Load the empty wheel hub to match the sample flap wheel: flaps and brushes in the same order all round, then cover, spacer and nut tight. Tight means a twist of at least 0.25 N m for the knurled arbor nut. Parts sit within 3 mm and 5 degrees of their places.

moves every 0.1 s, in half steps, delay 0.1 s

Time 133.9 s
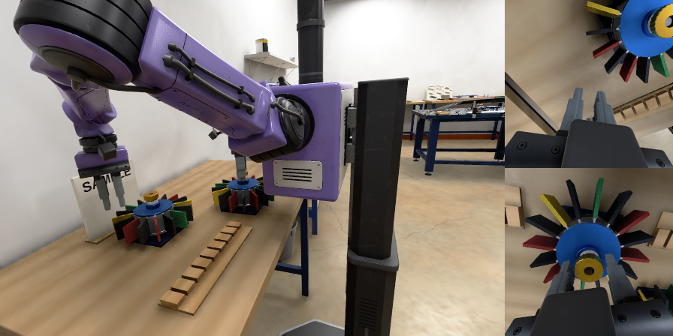C516 R485563451500600500508500400047e516497529 L415553379500600500588500547019e463478313

R500500500500358500500e495556506
R500500500500358500500
R502502500500364500500e496556504
R500500500500388500500
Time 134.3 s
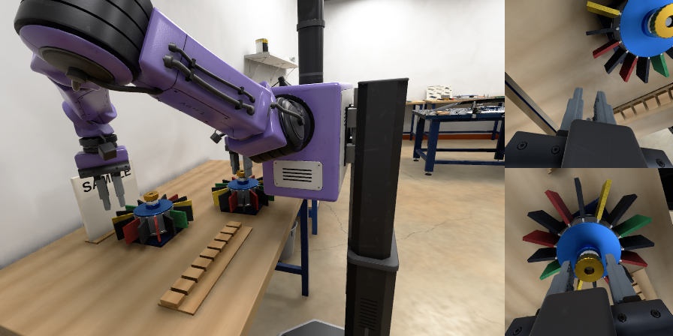C516 R486563451500600500587500451047e514508530 L415553380500600500588500547019e463478313

R500500500500418500500
R500500500500456500500
R500500500500480500500
hold
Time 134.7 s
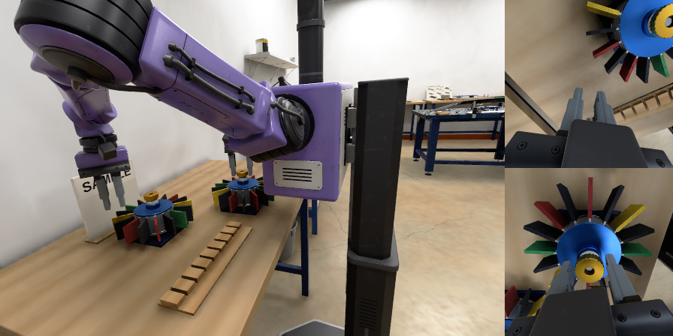C516 R486563451500600500599500486047e514512530 L415553380500600500588500547019e463478313

R500500500
hold
R502500500500506500460
R500500500500534500460e500494500
R500500500500566500460
